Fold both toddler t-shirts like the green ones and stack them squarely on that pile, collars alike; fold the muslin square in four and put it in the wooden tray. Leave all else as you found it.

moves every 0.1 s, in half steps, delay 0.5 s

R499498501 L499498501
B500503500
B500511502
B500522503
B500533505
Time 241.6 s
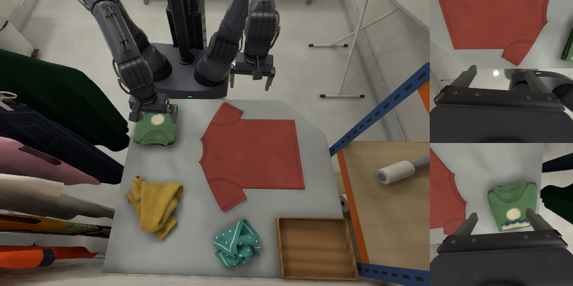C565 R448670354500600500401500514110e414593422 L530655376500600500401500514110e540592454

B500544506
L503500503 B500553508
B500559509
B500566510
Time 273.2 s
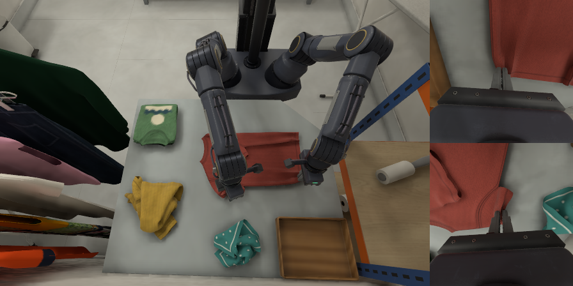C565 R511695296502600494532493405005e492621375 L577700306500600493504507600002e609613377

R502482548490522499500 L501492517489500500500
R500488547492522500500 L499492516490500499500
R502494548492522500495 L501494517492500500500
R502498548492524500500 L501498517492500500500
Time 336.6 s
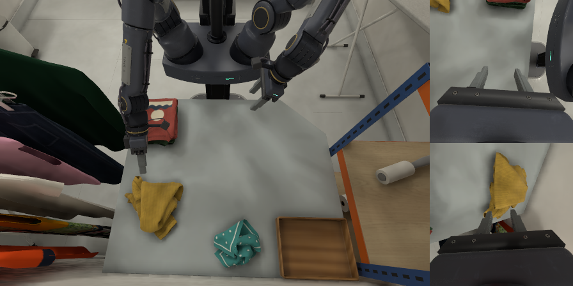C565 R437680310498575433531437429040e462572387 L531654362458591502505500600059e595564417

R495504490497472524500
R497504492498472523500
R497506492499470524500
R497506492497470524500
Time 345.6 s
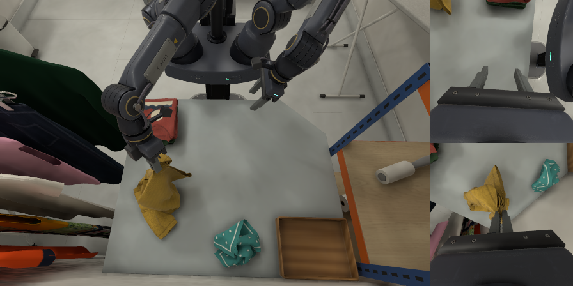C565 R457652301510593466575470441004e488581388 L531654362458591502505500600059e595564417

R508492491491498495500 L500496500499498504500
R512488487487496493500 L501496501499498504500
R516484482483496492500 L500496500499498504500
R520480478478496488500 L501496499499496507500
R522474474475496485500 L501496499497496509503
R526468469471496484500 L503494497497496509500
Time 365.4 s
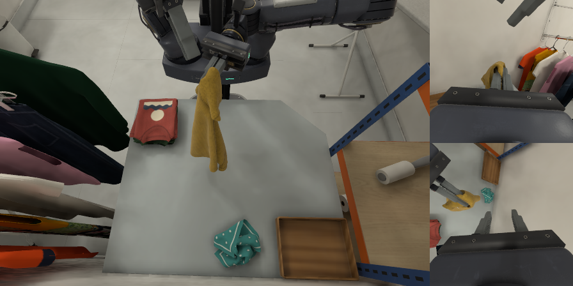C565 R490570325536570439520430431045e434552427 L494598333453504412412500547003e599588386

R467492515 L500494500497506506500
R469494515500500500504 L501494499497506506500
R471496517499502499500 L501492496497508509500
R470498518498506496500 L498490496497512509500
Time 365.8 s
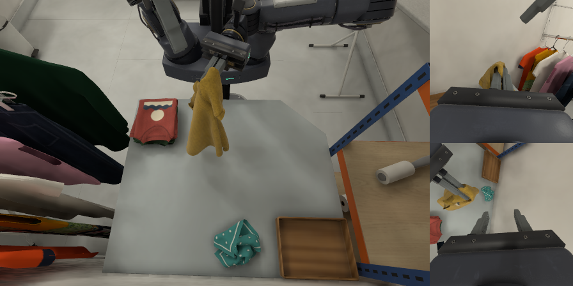C565 R485567326536570439520430431056e432552429 L494598333453504412412500547003e599588386

R468504520498512496500 L500490494496514510500
R467508521497516494500 L501490496496516510500
R466514525497518492500 L503490494498516511500
R466520528497520492500 L504488493499518510500
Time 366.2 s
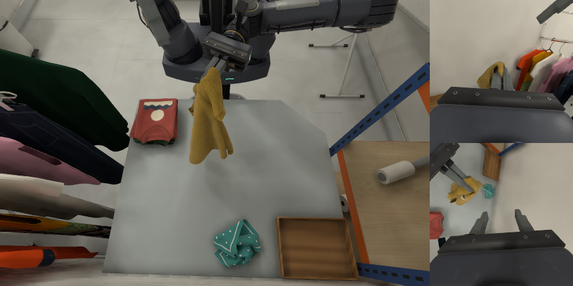C565 R478566329536570439520430431060e430552433 L494597333450501413413498550003e601590386

R464526530497520492500 L503488491497520509500
R463532531497520492500 L504488493499520507500
R464536532497520492500 L503490494499520504500
R467538532498518493500 L503492494501518501500
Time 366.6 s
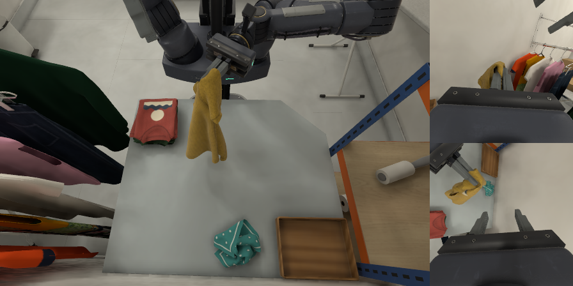C565 R472567332533568435512429431060e426552439 L494596331442496418419493558003e606597386

R467542532498520493500 L504492493503518500500
R469542531497520492500 L505494494503518500500
R473544532497520492500 L505494494503518497500
R477544531497520492500 L507494493504516496500
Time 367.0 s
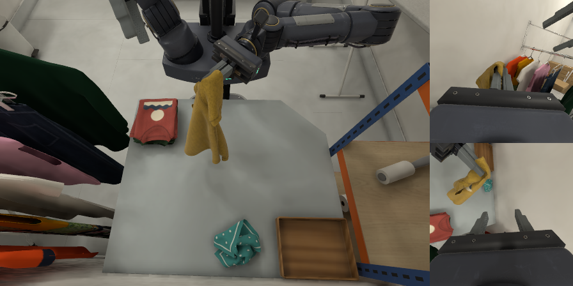C565 R464572338528565429498426432060e421554450 L495594329433492427427489568003e611604387

R483542528497518492500 L507494493505514494500
R487542523497518492500 L510496493507514493500
R492542520498518490500 L510496493507512490500
R496538519501516487500 L510496493508510488500
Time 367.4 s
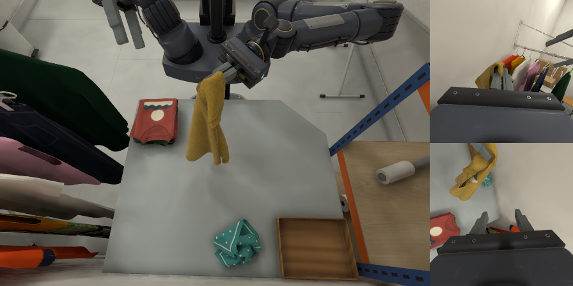C565 R458581344521562424484426435060e417557461 L496592327424492436437488577003e614604391

R499536516501512484500 L508498491509508487500
R503538514502508480500 L511498491511508485500e455418543
R506536514502504477500 L514496491509504484500e451424541
R509538514501504476500 L514496491509502484500e449434537
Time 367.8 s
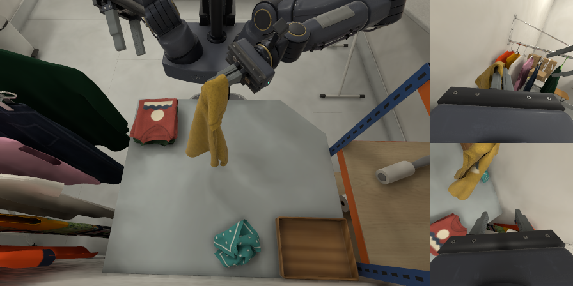C565 R454590349514559420471426440060e417560469 L497592325417498444445487583003e614595397

R512538514501504476500 L515498490511500483500
R515538514502504477500 L518498489511498483500
R519538512503504476500 L518498489512496481500
R520538511503506476503 L519498488512492481500
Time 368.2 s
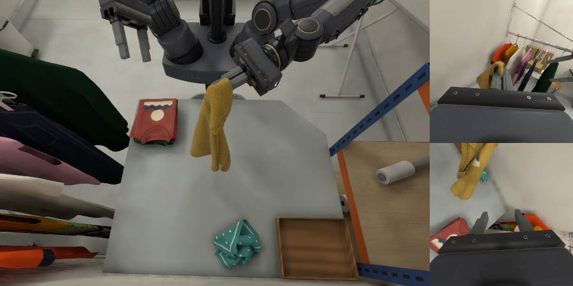C565 R454598352513557419457430443060e418560472 L499592323414509450449486585003e607579405

R522540509502506477500 L521498486512490481500
R524540509502504477500 L522498488512488481500
R529540510502504477500 L522498488512486481500
R530540509502504477500 L524496486512484481500
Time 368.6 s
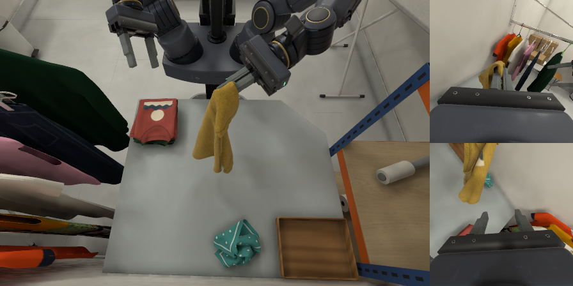C565 R456606354521555419444439444060e418561474 L503591320416523452448486584003e597567412

R534542507501504476500 L526494486512480481500
R538540506501504476500 L529494486512478481500
R543542504502504477500 L529494486511474483500
R544542503502504477500 L529494486512472484500
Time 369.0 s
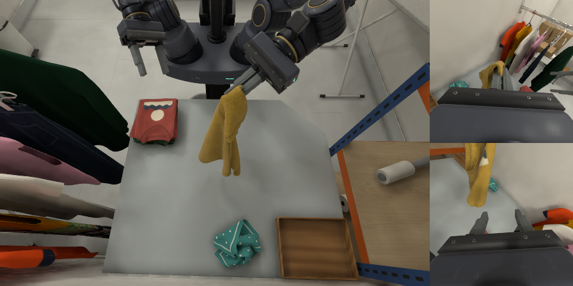C565 R461615356527552419432451445063e419560473 L507591317423539449441486580003e589561416

R548544504501504476500 L531492488511470485500
R550544502501504476500 L532492489509468484500
R551542501502504477500 L532492489508466486500
R554542498503504476500 L529490489507466487500
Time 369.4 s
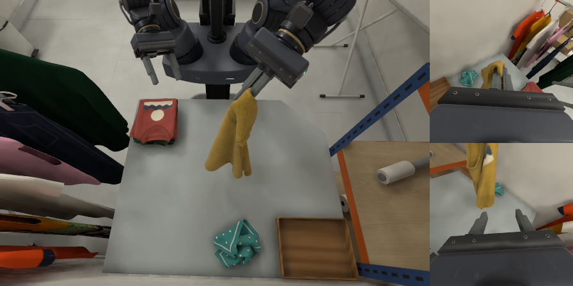C565 R468623357533548419423463447063e423557468 L512590314436553444429488570003e584558417

R552540499502504477500e447538342 L527490492504468490500
R550538500502504480500e463550343 L525490493503470491500
R544532500501504484500e486548365 L523490496503474494500
R540526499501504487500e504546389 L521492498503478494500
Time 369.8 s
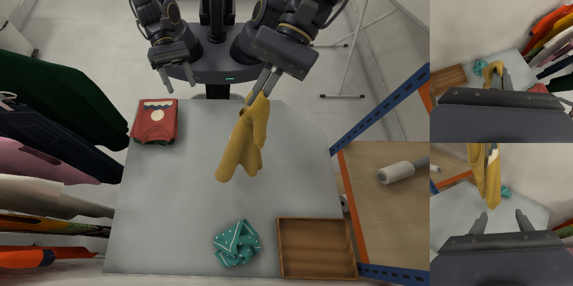C565 R479634357538542418416479450063e423553446 L519589311458565436414493550003e578556418

R531520499500502489500e510538416 L517494499501482496500
R523514499500502492500e509532437 L511496500501486499500
R516508501500502494500e507520460 L507494501501492499500
hold
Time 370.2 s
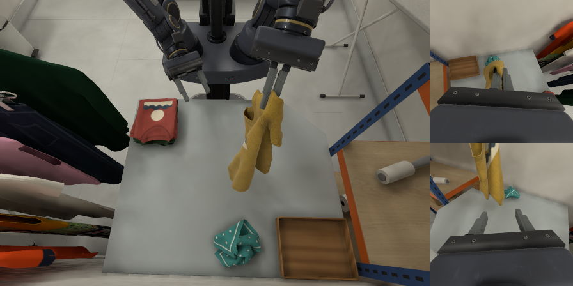C565 R488641356542538418413492452063e415560422 L524588308475569432405498532003e576555417

L500498503
hold
hold
hold
